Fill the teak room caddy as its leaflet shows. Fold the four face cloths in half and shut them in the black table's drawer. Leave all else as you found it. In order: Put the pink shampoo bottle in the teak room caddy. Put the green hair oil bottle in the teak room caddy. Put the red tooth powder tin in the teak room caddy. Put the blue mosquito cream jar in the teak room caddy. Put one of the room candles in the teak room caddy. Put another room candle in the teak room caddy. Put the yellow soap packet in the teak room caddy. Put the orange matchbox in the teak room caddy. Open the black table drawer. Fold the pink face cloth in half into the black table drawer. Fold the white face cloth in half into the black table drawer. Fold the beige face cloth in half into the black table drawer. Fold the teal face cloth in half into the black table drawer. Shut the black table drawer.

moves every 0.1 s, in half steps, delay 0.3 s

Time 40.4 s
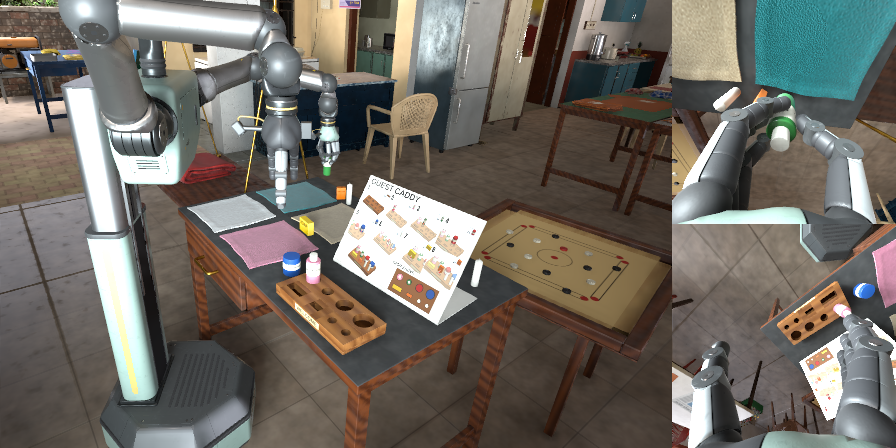C526 R477584465500600500492500600126t500425645i523574647m500574647r477574647e401506451 L495647696501600500437500578026t500521644i523498644m500477647r477495646e425557698

L451484405498532501500e492484500
L450488410498534501500e498492499
L454490417500534500500e503494497
L459492422500534500500e512482489
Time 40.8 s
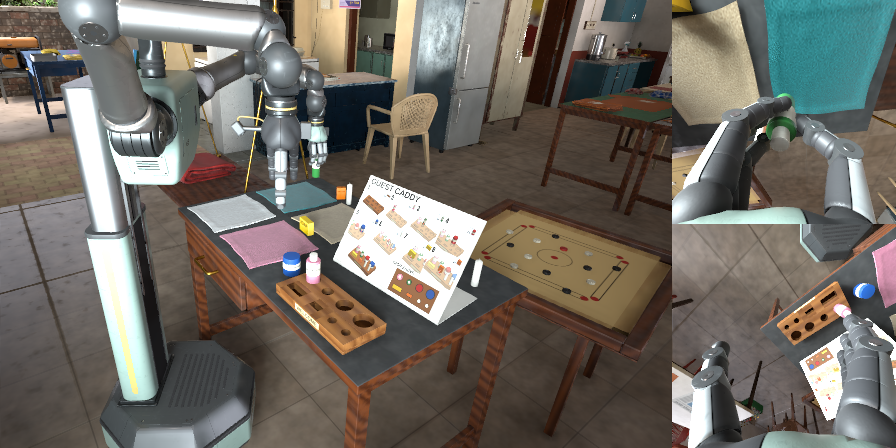C526 R477584465500600500492500600126t500425645i523574647m500574647r477574647e401506451 L484643676501600500459500591026t500521644i523499644m500477647r477495646e418553701

L459494422499534502500e516470483
L459494422499532502500e520474482
L461494421498532501500e524482481
L461494421498534501500e527482478
